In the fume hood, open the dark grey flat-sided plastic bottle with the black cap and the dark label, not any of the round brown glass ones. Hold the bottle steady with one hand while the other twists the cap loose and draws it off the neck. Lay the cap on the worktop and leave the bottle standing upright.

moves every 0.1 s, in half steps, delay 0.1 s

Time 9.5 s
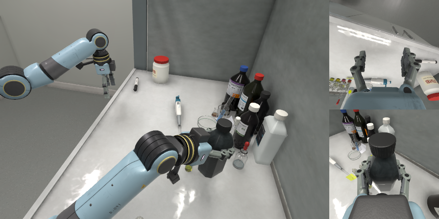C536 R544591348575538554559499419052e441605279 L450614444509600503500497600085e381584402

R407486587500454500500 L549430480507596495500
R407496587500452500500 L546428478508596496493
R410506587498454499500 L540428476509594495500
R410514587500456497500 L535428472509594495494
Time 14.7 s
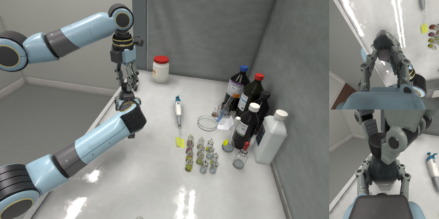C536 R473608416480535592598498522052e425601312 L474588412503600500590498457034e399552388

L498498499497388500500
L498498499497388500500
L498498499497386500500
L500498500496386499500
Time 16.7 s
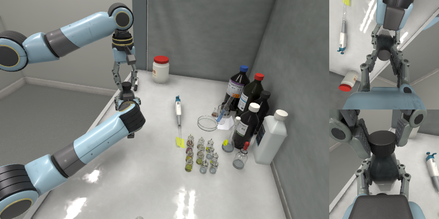C536 R473608416481535592598497521052e424601312 L474588411503600500411502455034e399552387

L500498500497386500500
L499498502498386499500
L499500502498398499500
L499500502497420500500
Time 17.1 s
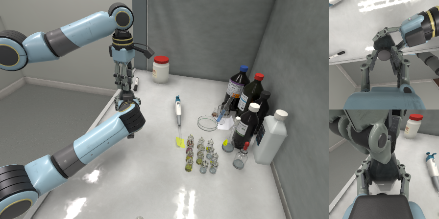C536 R473608416481535592598497521052e424601312 L474587411503600500471501404034e399552388

L500500500500448500500
L498498499500476500500
hold
hold
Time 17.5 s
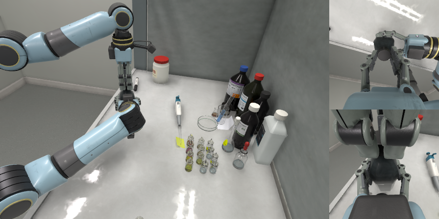C536 R473608416481534592598497521052e424601312 L474587411503600500512500401034e399552388

hold
L500500500500500500512
hold
hold
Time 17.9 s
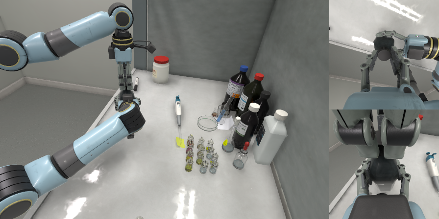C536 R473608416481535592598497521052e424601312 L474587412503600500512500401037e399552388

R498498499
L497498497501512498500
L498498499501534498500
L498498499503564500500
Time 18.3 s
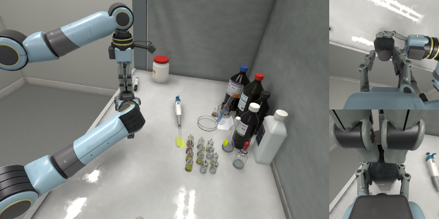C536 R473608416481534592598497521052e424601312 L474587412503600500509500400047e399552388

L498498499503592500500
L498498499503610500500
L498498499503616500500
L498498499503616500500
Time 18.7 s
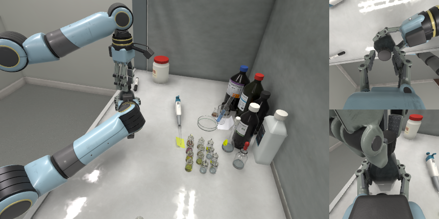C536 R473608416481534592598497521052e424601312 L474588411503600500452502413047e399552388

L498498499503616500500
L498498499504616498500
L498498499504616498500
L498500499503616500500
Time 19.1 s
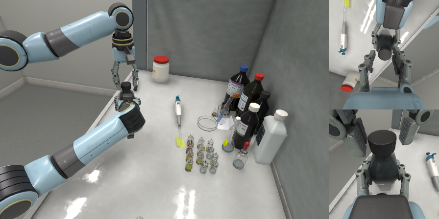C536 R473608416481534592598497521052e424601312 L474587412503600500403503477047e399552388

L498498499503616500500
L498498499503604500500
L498498499503582500500
L498498499503552500500
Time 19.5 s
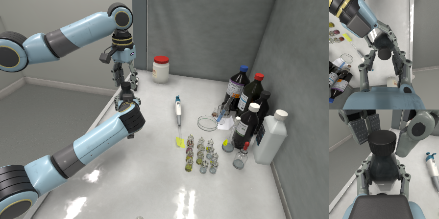C536 R473608416481534592598497521052e424601312 L474587412503600500416503554047e399553388

L498498499500524500500
L498500499
L500500500500500500500
L500498500500500500478
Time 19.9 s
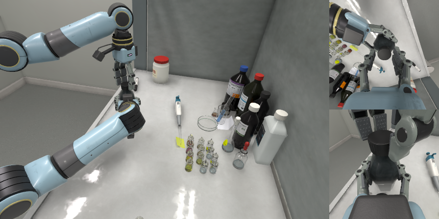C536 R473608416481534592598497521052e424601312 L474587411503600500431502572047e399552388

hold
hold
hold
hold
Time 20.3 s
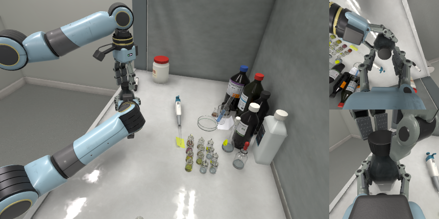C536 R473608416481534592598497521052e424601312 L474587412503600500431502573047e399551388

hold
hold
hold
hold
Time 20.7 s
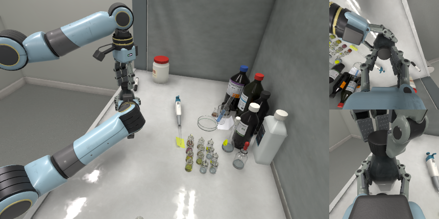C536 R473608416481534592598497521052e424601312 L474587412503600500431502572035e399551388

hold
L498498499500486500500
L498498499500464500500
L498498499500436500500
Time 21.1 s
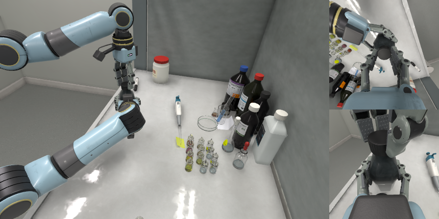C536 R473608416481534592598497521052e424601312 L474587412503600500429502570035e399551388

L498500499497408500500
L498498499497392500500
R498496499498500499500 L498498499497386500500
L498498499497384500500
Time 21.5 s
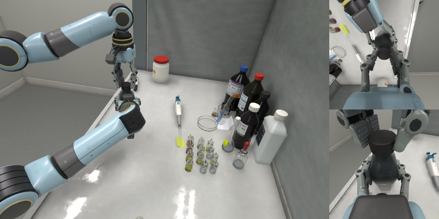C536 R473608416481534592598497521052e424601312 L474587412503600500402503518035e399552388

L500498497497382500500
R497498500 L500498497497382500500
L500496497497384500500
L500496500496384499500
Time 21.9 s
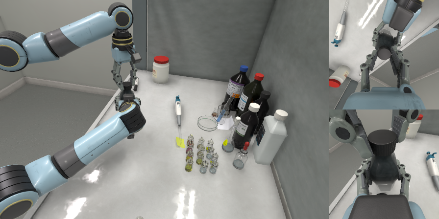C536 R473608416481535592598498521052e424601312 L474587412503600501420502440035e399552388

L500494500496384499500
L500492500497396500500
R496498499 L501492498497418500500
L501492498498446499500
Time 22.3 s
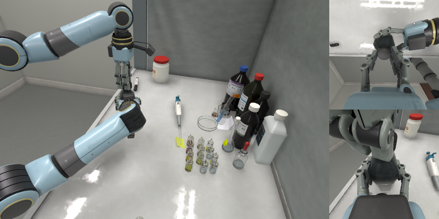C536 R473607416481535592598498521052e424601312 L473587412502600500488500401035e399551388

L500496500
L500498500501494498500
hold
hold
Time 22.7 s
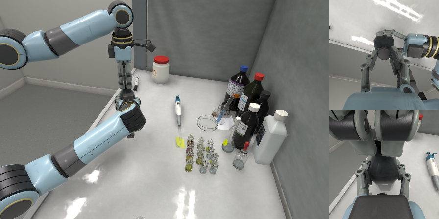C536 R473607416481535592598498521052e424601312 L473586411502600500512500401035e399551388

L500490500
L500482500
L500470500
R501500496 L500462500
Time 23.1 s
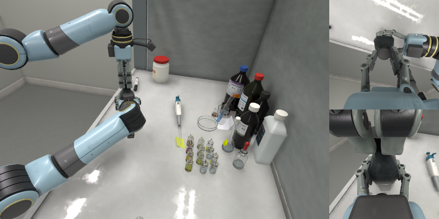C536 R473607416481535592598498521052e424601312 L473585411502600500512500401035e399550388

R511502486500506497500 L498460499
R526500477500514497500 L497468500
R544498461500522497500 L498478499
R558494447501530498500 L498488499
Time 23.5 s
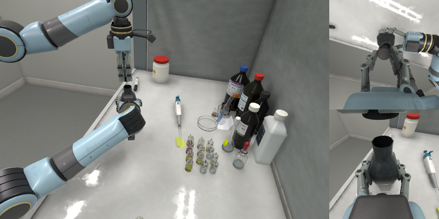C536 R476608414486535592599496517052e424603310 L474578412503600500512500401035e399545388

R573488431503536500500 L498496499
R582480420504540501500 L498504499500502500500
R586466415506540502500 L500520500500504500500
R584458414506538505500 L502536501500506500500
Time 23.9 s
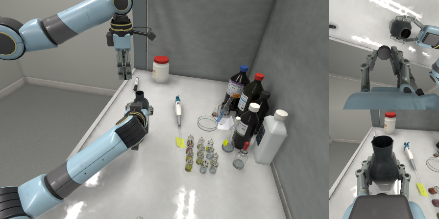C536 R490606400508534594600496493052e423609301 L473577412503600500511500401035e399544388

R580452413505534507500 L500556503
R578448412505534507500 L497572503500504503500
R577450410501534506500 L496584502
R578454409498536506500 L493586502499500502500
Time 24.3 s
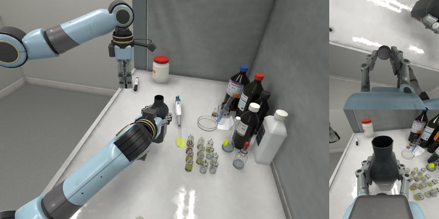C536 R507597382530531590595501468052e429611290 L474588412502600500508500400035e399550388

R579464407496540505500 L490588500497498500500
R581472406496544505500 L488588498497498500500
R585486407495550503500 L487588497497498500500
R591496406494552501500 L488586496
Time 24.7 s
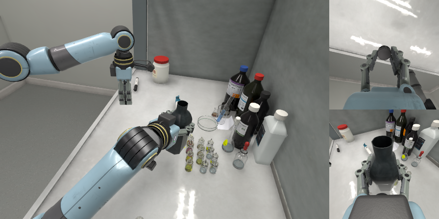C536 R521591366549534580585503447052e436610280 L473604412501600498508498400035e397562388

R597510411494554498500 L488580496501498498500
R600522416494554495500 L491574495503498500500
R600536429495552493500 L494562495504500501500
R598546442497546495500 L495552496504500501500
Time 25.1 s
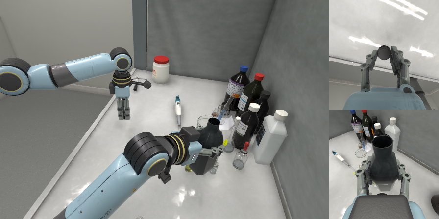C536 R543592345576537553557500418052e439608277 L470624411501600498510498401035e395572386

R592552461499538494500 L497542497
R587556478499532494500 L498532499
R575558496501522496500 L499522502
R562554506503514500500 L499512502
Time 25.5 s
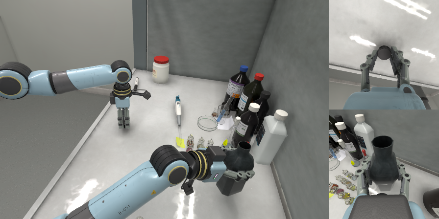C536 R563603336590533529532498405052e444602282 L470633411500600500510500400035e394574385

R544548509503508503500
R531538509503504503500 L498500499
R518528509
R511520506
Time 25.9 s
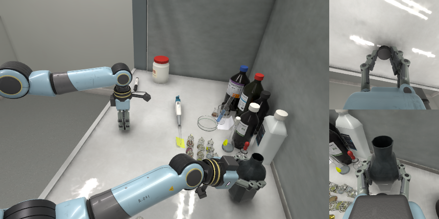C536 R573612338591533524525500403052e450593289 L470635411500600500510500400035e394573386

R502512504
R499506502
hold
hold
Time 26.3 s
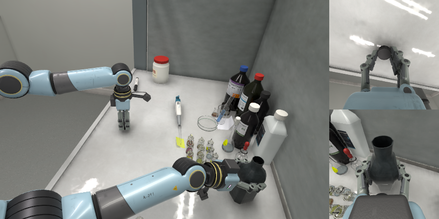C536 R575617339591533524525500403052e451590290 L470635411500600500510500400035e394573386

hold
L498504499
L498508499
L498510499
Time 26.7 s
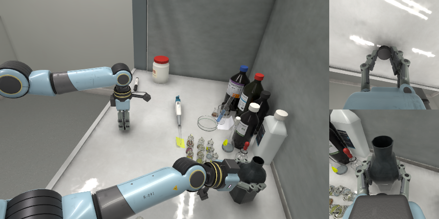C536 R575617339591533524525500403052e452590291 L470635411500600500510500400035e394573386

L498510499
L498498499
hold
hold
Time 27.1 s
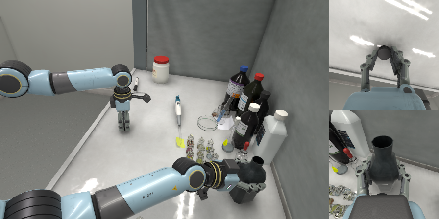C536 R575617339591533524525500403052e451590290 L470636411501600501510501400035e394573386

hold
hold
hold
R498498499
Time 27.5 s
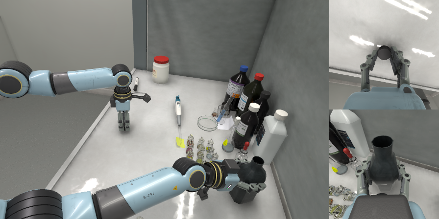C536 R575617339591533524525500403052e452590290 L470636411500600500510500400035e394573386

R498500499500500500528 L499498502500500500515
hold
hold
hold
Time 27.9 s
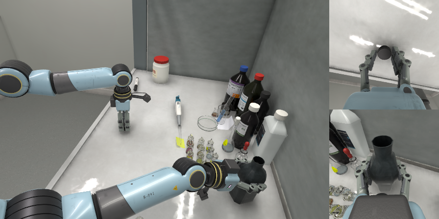C536 R575617339591533524525500403062e452589291 L470636411500600500510500400048e394573386

hold
hold
L498498499
R494496498 L498492499
R487490494 L498486499
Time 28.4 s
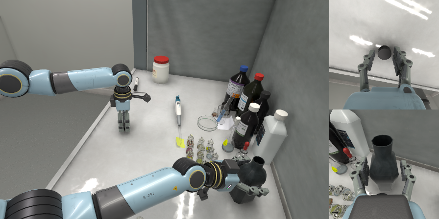C536 R575617339591533524525500403080e452590290 L470636411500600500510500400050e394573386

R472484490 L498472499
R457480486 L498458499
R443474482 L500442500
R431468481500500503500 L500430500
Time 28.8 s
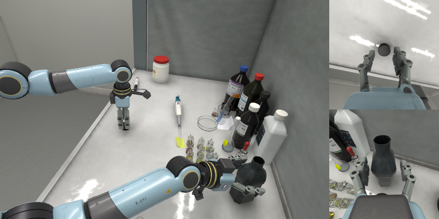C536 R570614337591534524525500403081e447597287 L470631411500600500510500400050e394574385

R425466478 L498424499
R428466481500500500500 L497426500
R443474485 L497442500
R463482491 L498462499
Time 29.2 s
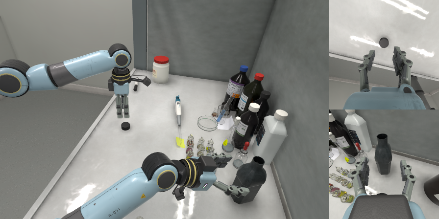C536 R555608333591535524525500403080e437609280 L470616411501600500510500400050e395571385

R483490496 L498482499500500500500
hold
hold
L500500500
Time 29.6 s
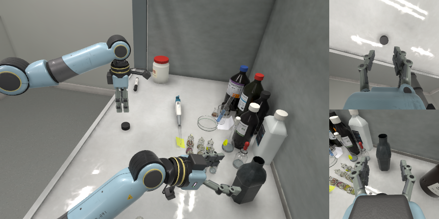C536 R550605332591534524525500403080e434611278 L470611411501600500510500400050e395570385

hold
hold
hold
hold
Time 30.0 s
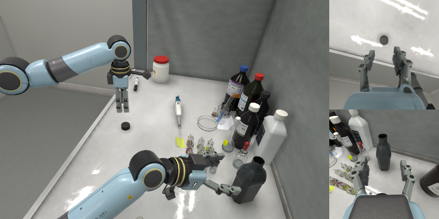C536 R550605332591534524525500403081e434611278 L470611411501600500510500400050e396570385

hold
L500500500
hold
hold
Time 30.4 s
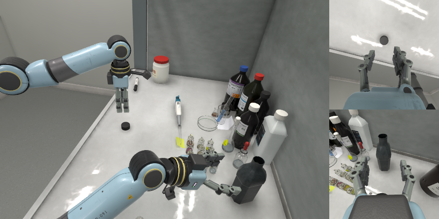C536 R550605332591534524525500403081e434611278 L470611411501600500510500400050e396570385

hold
